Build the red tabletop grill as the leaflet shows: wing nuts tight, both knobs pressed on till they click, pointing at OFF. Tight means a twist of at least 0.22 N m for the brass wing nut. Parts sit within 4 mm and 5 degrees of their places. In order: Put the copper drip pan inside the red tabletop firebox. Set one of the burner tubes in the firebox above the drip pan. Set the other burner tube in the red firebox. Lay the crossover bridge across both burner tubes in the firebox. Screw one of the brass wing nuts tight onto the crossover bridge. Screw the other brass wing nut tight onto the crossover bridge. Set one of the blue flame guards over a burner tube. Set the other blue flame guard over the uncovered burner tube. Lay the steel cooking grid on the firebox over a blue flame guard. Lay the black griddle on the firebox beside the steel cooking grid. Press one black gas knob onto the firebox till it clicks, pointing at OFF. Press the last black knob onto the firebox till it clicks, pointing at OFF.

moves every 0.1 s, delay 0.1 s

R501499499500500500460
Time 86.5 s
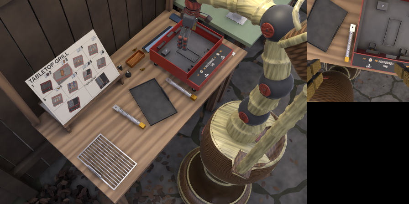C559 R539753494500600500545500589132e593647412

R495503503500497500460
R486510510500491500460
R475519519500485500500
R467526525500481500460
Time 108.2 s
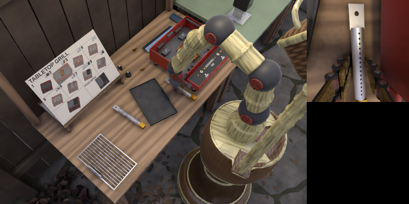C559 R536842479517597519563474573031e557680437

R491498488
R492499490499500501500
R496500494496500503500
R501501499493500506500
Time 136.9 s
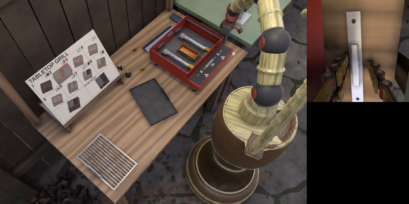C559 R607844565494600493560509580034e616694503

hold
hold
hold
hold
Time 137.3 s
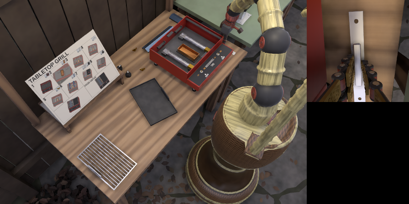C559 R607843565494600493560509580014e616694503

hold
R500484499
R500468499
R501452500
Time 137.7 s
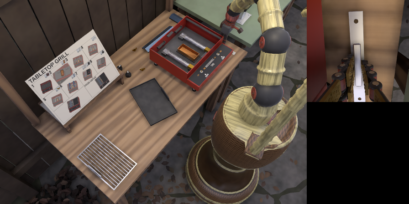C559 R607842564494600493560509580014e616693502

R501448498
R501447499
R500447500
R497448500
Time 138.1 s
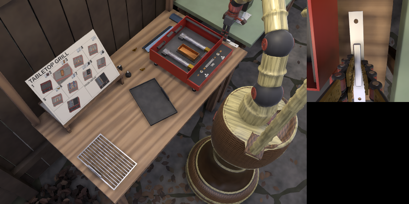C559 R608820565494600494560509580014e617678491

R493450498500499500500
R485458497500492500500
R476467496500483499500
R467478496501476499500
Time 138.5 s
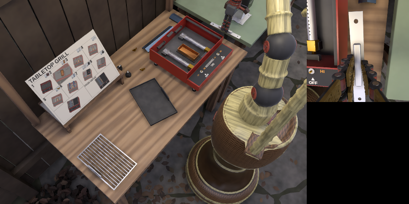C559 R605804564494600494557508582014e616672485

R460485497501474499500
R457491495501473500500
R456493494501472500500
R456494494502472501500
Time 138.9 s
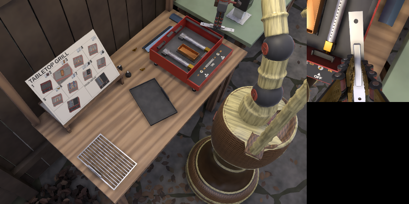C559 R587798563499600494520507598014e606670482

R456495495502473501500
R456496495502473502500
R456497495502472502500
R456498495502472501500
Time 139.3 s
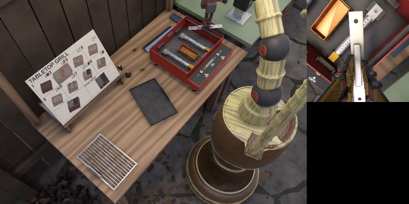C559 R569796561500600496481504598014e598671481

R456498494502473501500
R455498494501473501500
R456498494501473501500
R460502495502473501500
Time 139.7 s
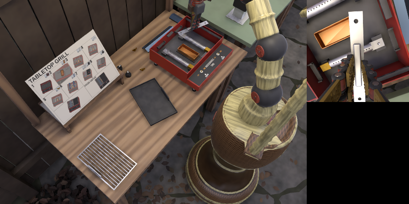C559 R551796560501600498445502583014e589673481

R466509495502476501500
R477522497501485502500
R489534498
R498539499
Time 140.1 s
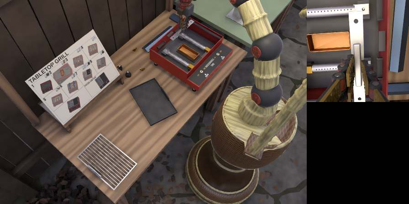C559 R538803559500600499424501565014e583679483

R500533499
R501519498501500500500
hold
hold
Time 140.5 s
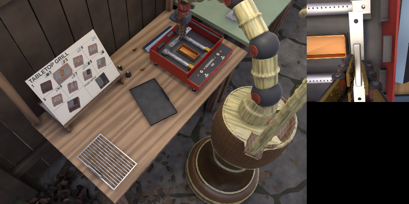C559 R538815559500600499424501565014e581683486

hold
hold
R495501498
R488504495
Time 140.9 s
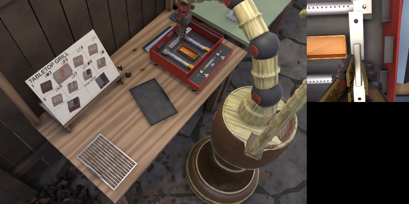C559 R538815558500600500424500565014e581683486

R483506493
R482506492
R486505493
R491503495500500500500
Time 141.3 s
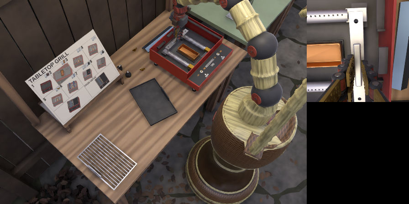C559 R532818557500600500424501565014e578685486

R497504498
R500507499
R501511499
R500510498
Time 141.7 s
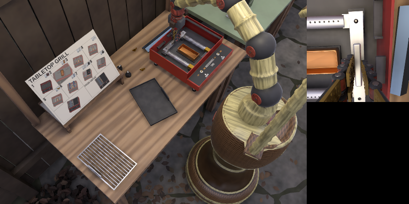C559 R529821556501600499424501565014e576687487

R501506498
R501501499501500500500
hold
hold
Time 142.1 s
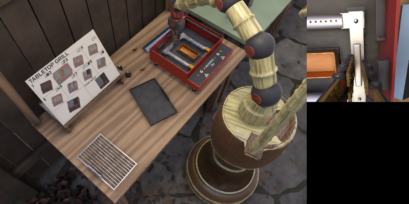C559 R529824556500600500424500565014e575689488

R501498499500500500513
hold
hold
hold
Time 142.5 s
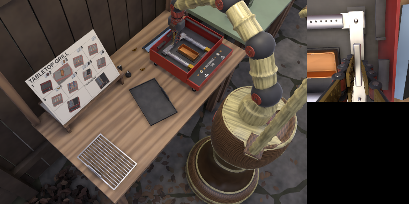C559 R529824556500600499424501565014e575689488

hold
R500498498
R499496499
R499485499
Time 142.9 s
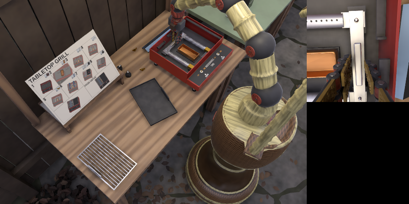C559 R530824556500600500424500565026e575689488

R499471499
R500458499
R501454499
R501458498
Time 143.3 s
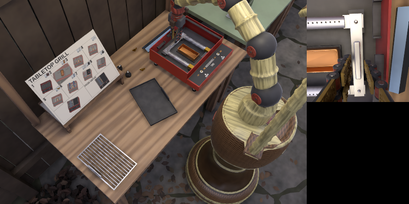C559 R529813556500600500424500565027e578682483

R501467498
R500481499
R500491500500500500500
hold
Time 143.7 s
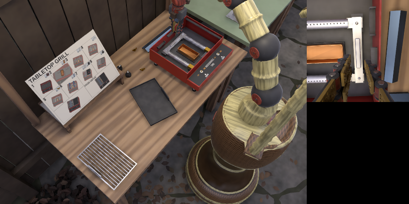C559 R529802556500600500424500565027e580678481

hold
hold
hold
R488496488500504500513
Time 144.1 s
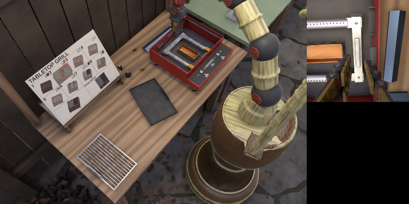C559 R529802556500600500424500565027e580678481

R474493477500508500500
R462489467500511500500
R458488463500512500500
R456488462500513500500
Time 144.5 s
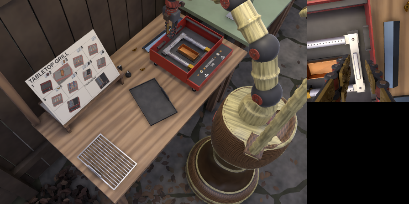C559 R516799545500600500433500575038e574676475

R456488463500513500500
R455489464500514501500
R456491463500514501500
R456497462500514501500
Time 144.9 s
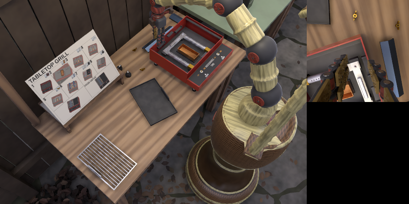C559 R500796532500600501447500585040e568676469

R458504465499513501500
R470521474499509501500
R483535486
R495545495
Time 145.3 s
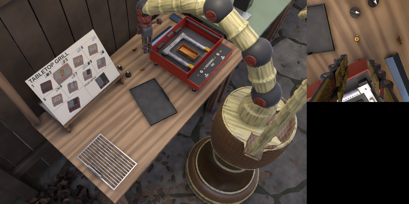C559 R484803519501600500461500592040e558681465

R500546499500500501500
R503547500
R502546500
R502541500
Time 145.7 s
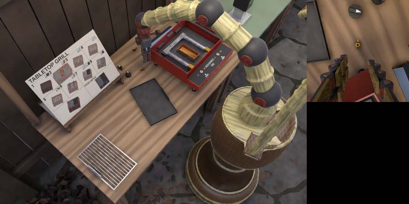C559 R484822519500600500461500592040e552690469

R502535499
R501519500
R501506500
hold
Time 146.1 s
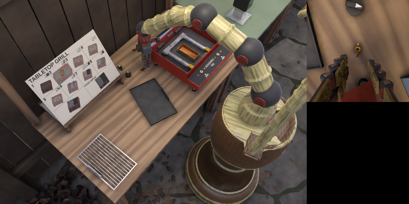C559 R484832519500600500461500592040e550696471

hold
hold
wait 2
R501499500
hold
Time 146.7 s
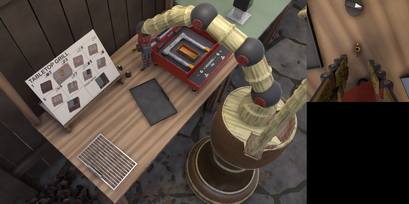C559 R484832520500600500461500592040e550696471

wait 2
R494507496500505500500
R487515492500509500500
R486520492500508500500
R490518495500505500500
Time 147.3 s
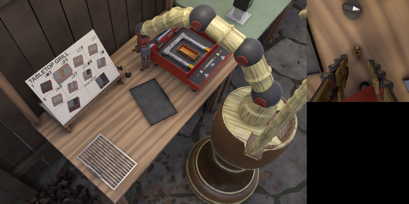C559 R482835518500600500467500594040e548699471

R497518497
R501516499
R501509500
R501503500
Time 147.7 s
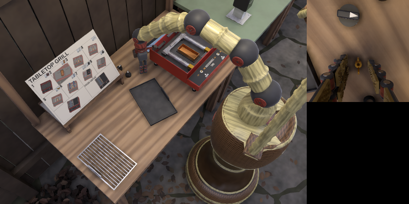C559 R479844517500600500471500596040e544705472

hold
hold
R502499499500500500461
hold
hold
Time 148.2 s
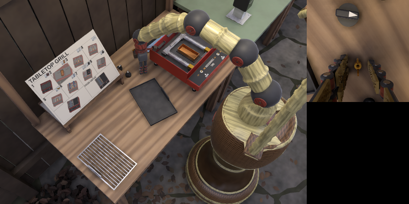C559 R479844517500600500471500596040e544705472

hold
hold
hold
R500498500
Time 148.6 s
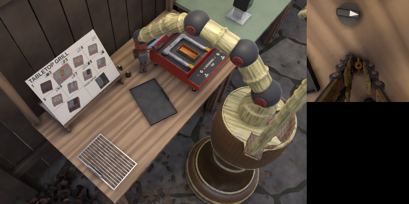C559 R479845517500600500471500596012e544705472

hold
hold
hold
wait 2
R501484500
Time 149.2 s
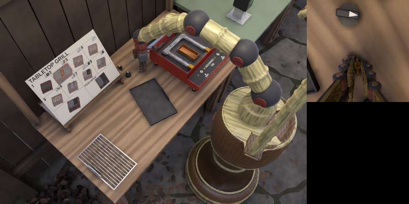C559 R479844517500600500471500596012e544705472

R501468500
R501453500
R502450499
R501449500
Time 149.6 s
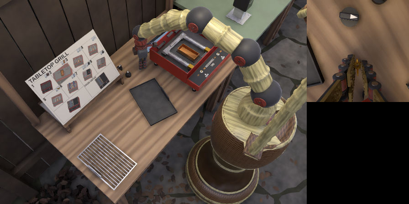C559 R479832517500600500471500596012e548695469

R502449502
R508450505500496500500
R516452509500491500500
R525455514500485500500
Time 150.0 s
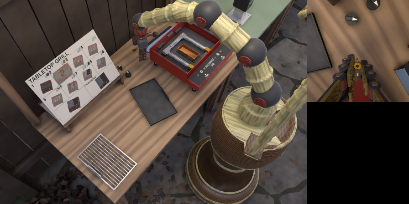C559 R481812518499600500467499595012e555684466

R532461519500482499500
R539472524500480499500
R543483527500479499500
R547493528499480499500
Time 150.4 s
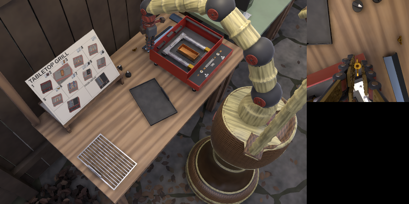C559 R492799525499600501448499585012e563678466

R547498528500481499500
R542507525500482500500
R535516521501485500500
R521529512501491499500
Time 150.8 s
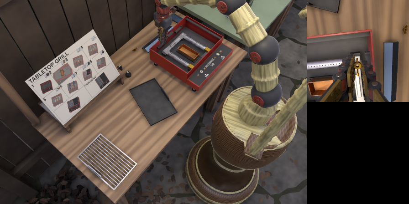C559 R510799537499600499426500568012e572675471

R508537504
R501539499
R499532498
R501518497
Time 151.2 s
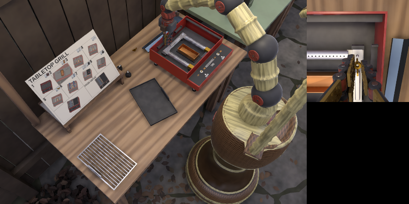C559 R515815540501600500421501562012e570683477

R501505498
hold
hold
hold
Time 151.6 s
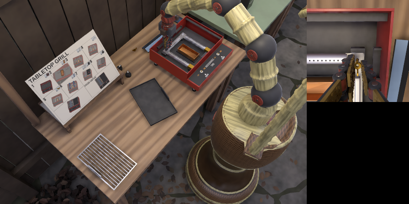C559 R516818540500600500421500562012e570683477

hold
hold
hold
R500498498
R500498498
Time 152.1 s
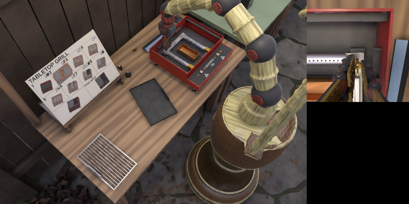C559 R515818540500600500421500562012e570683478

hold
hold
R501503499
R501507498
R501509498
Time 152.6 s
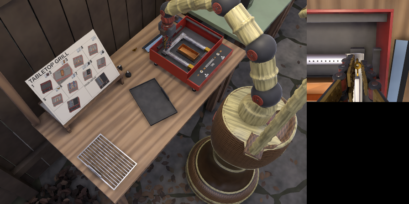C559 R515818540500600500421500562012e570684478

R501507499
R501506499
R501506498
hold
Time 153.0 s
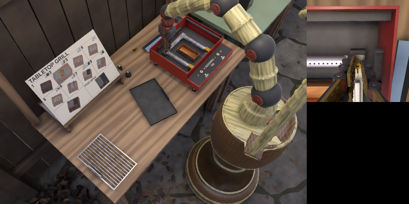C559 R516823540500600500421500562012e568686479

hold
hold
R501500499500521500500
R501500499500543500500
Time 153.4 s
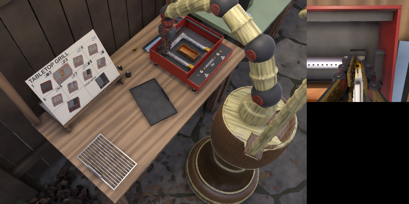C559 R515823540500600500422500563012e568686479

R501500499500555500500
R501500499500556500500
R501500499500556501500
R501500499500556501500
